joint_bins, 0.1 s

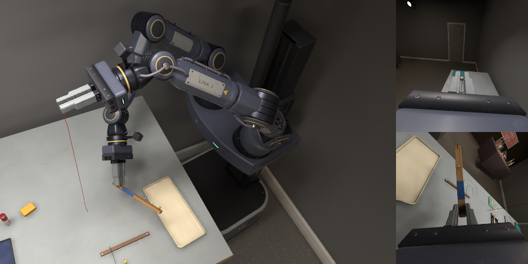R joints -10 51 4 87 67 26 7, 605 70 124, 37 76 -53, 68 16 71, 17. L joints -13 36 37 41 -83 43 -145, 719 111 622, 100 -3 -9, -3 -100 -4, 9. Torso joints 523. Camera 836 654 1240, -41 -44 -80, -82 56 11

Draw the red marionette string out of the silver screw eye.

117 128 118 132 122 128 149 0 134 129 129 138 130 128 132 18 129
